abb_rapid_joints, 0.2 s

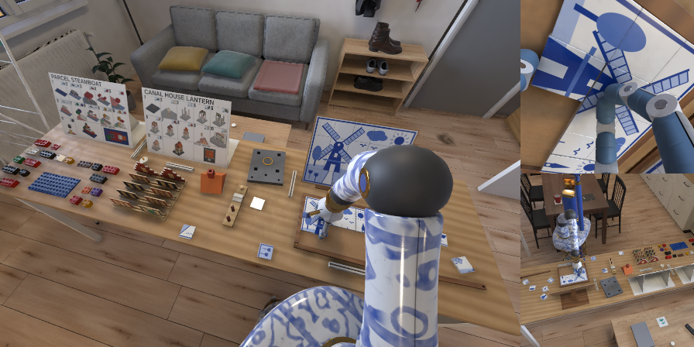R joints -50 40 -13 118 24 16 -13, 406 273 39, 13 7 -99, 85 50 15, 41, tips 0 -72 147, 6 2 146, -6 2 146. Torso joints 534. Base. Head 45 54. Camera -8 203 789, 42 42 -81, 71 -71 0
MoveAbsJ [-49.9,40.2,-12.8,117.5,24.3,15.6,-12.5], vmax, fine, tool0;
g_MoveTo 41.0;
Set_thumb [0.0,-72.1,146.7];
Set_index [6.3,2.2,145.9];
Set_middle [-6.4,2.0,146.0];
Set_torso [533.7];
Set_base [0.0,0.0,0.0];
Set_head [45.0,53.6];

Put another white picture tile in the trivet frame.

MoveAbsJ [-49.8,40.4,-12.8,117.2,24.3,15.7,-12.6], vmax, fine, tool0;
g_MoveTo 26.4;
Set_thumb [0.0,-72.4,147.0];
Set_index [1.7,1.1,143.7];
Set_middle [-1.6,1.2,144.0];
Set_base [-0.1,-0.1,0.0];
